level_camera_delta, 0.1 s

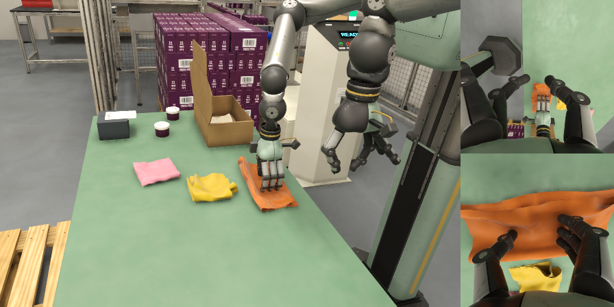R 133 566 877, 0 100 0, 26 0 -97, 68, tips 0 -44 145, 23 41 146, 0 41 147, -23 41 146. L 256 348 604, 1 100 -1, -96 1 -26, 24, tips 0 22 145, 23 -103 129, 0 -20 147, -23 -102 129. Base. Camera 587, 2 48 88, 100 -4 0

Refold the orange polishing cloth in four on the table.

R501503500500500500499t500500500i500500500m500501500r500500500 L500500500500500500499t500500500i500500500m500500500r500500500 B500500500
